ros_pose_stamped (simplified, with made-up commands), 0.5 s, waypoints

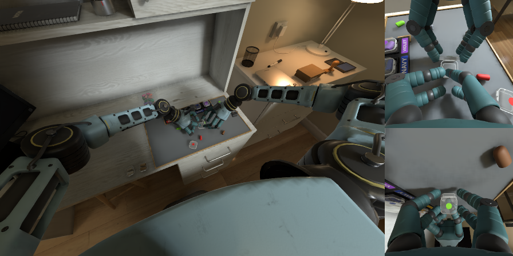R 435 -235 37, 14 59 -79, -97 23 0, 28, tips 19 -22 131, 19 22 131, -19 24 131, -19 -24 131. L 446 -193 23, -17 -72 -67, -97 23 0, 0, tips 1 0 133, 19 -13 105, -19 -13 106, -19 12 106. Base. Head -22 57. Camera 119 -28 563, 50 -20 -84, -37 -93 0
right_pose: {position: {x: 0.4348, y: -0.2352, z: 0.0370}, orientation: {x: -0.586, y: 0.744, z: 0.200, w: 0.252}}
right_gripper: {position: 0.0279}
right_thumb: {thumb_x: 0.0186, thumb_y: -0.0222, thumb_z: 0.1309}
right_index: {index_x: 0.0186, index_y: 0.0220, index_z: 0.1314}
right_middle: {middle_x: -0.0186, middle_y: 0.0236, middle_z: 0.1309}
right_ring: {ring_x: -0.0186, ring_y: -0.0237, ring_z: 0.1310}
left_pose: {position: {x: 0.4460, y: -0.1926, z: 0.0232}, orientation: {x: 0.567, y: -0.718, z: 0.250, w: 0.318}}
left_gripper: {position: 0.0000}
left_thumb: {thumb_x: 0.0013, thumb_y: -0.0004, thumb_z: 0.1325}
left_index: {index_x: 0.0186, index_y: -0.0128, index_z: 0.1053}
left_middle: {middle_x: -0.0186, middle_y: -0.0126, middle_z: 0.1058}
left_ring: {ring_x: -0.0186, ring_y: 0.0124, ring_z: 0.1055}
base: {forward: 0.0000, left: 0.0000, turn_left: 0.000}
head: {pan: -0.383, tilt: 0.996}

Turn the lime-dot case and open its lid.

right_pose: {position: {x: 0.4301, y: -0.2526, z: 0.0366}, orientation: {x: -0.589, y: 0.748, z: 0.189, w: 0.239}}
right_gripper: {position: 0.0489}
right_thumb: {thumb_x: 0.0186, thumb_y: -0.0322, thumb_z: 0.1309}
right_index: {index_x: 0.0186, index_y: 0.0328, index_z: 0.1314}
right_middle: {middle_x: -0.0186, middle_y: 0.0331, middle_z: 0.1305}
right_ring: {ring_x: -0.0186, ring_y: -0.0322, ring_z: 0.1305}
left_pose: {position: {x: 0.4466, y: -0.1922, z: 0.0229}, orientation: {x: 0.567, y: -0.718, z: 0.250, w: 0.317}}
left_thumb: {thumb_x: 0.0013, thumb_y: 0.0000, thumb_z: 0.1332}
left_index: {index_x: 0.0186, index_y: -0.0129, index_z: 0.1057}
left_middle: {middle_x: -0.0186, middle_y: -0.0128, middle_z: 0.1060}
left_ring: {ring_x: -0.0186, ring_y: 0.0127, ring_z: 0.1063}
base: {forward: 0.0001, left: 0.0000, turn_left: 0.000}
